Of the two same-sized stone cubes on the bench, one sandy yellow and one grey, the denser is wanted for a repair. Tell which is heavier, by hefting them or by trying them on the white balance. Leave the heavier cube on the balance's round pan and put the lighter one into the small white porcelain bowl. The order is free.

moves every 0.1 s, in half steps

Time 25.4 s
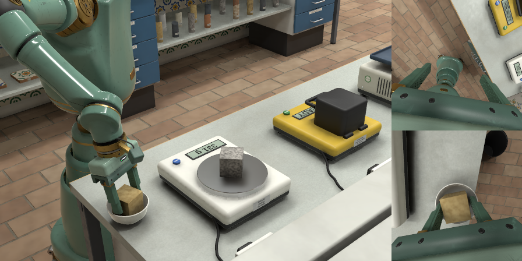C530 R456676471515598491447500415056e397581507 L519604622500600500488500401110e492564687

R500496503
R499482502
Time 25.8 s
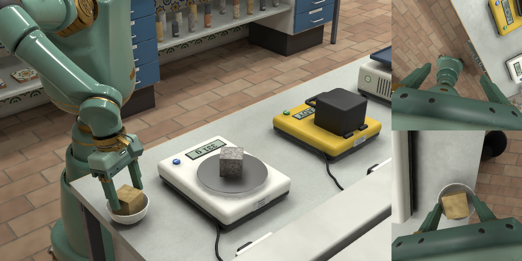C530 R456671471515598491447500415068e396579508 L519604622500600500488500401110e492564687

R499416502500500500511
R494412505
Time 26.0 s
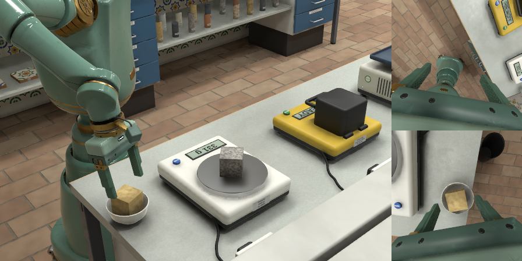C530 R456662471515598491447500415078e395575510 L519604622500600500488500401110e492564687

R490422507500500500505
R491440506
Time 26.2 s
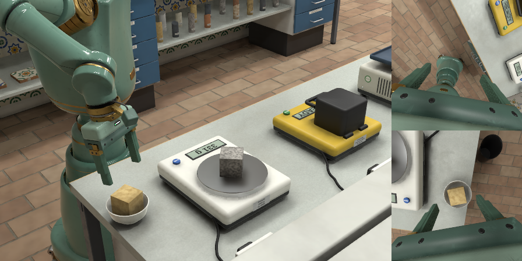C530 R455654472515598490447499415083e392570512 L519604622500600500488500401110e492564687

R493462503502500501500
R496480502
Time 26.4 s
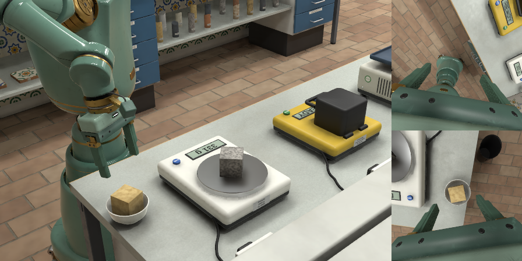C530 R454651472515598491447500415083e391568514 L519604622500600500488500401110e492564687

hold
hold
R500500500
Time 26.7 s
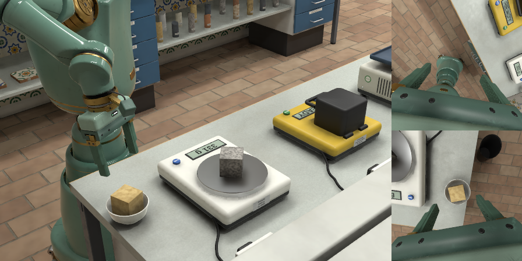C530 R454651472514599491447500415083e391568514 L519604622500600500488500401110e492564687

hold
hold
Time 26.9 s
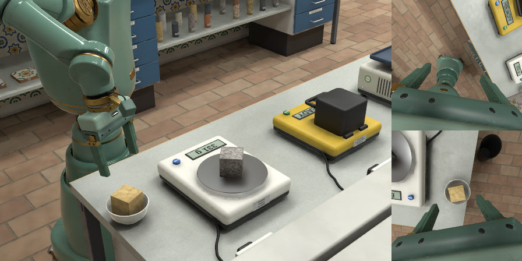C530 R454651472514599491447500415083e391568514 L519604622500600500488500401110e492564687

hold
hold
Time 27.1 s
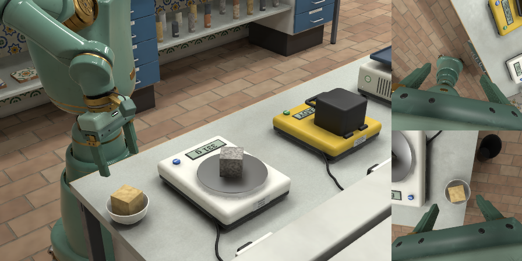C530 R454651472514599491447500415083e391568514 L519604622500600500488500401110e492564687

hold
hold
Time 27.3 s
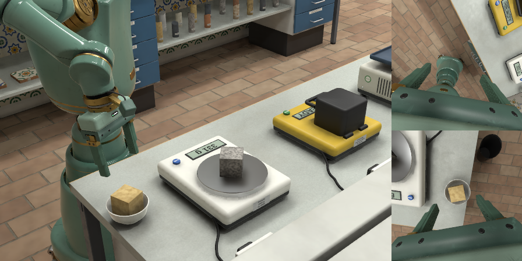C530 R454651472514599491447500415083e391568514 L519604622500600500488500401110e492564687

hold
hold
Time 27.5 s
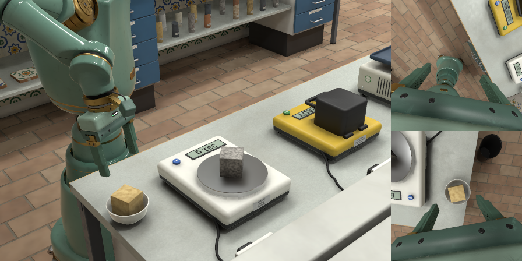C530 R454651472514599491447500415083e391568514 L519604622500600500488500401110e492564687

done
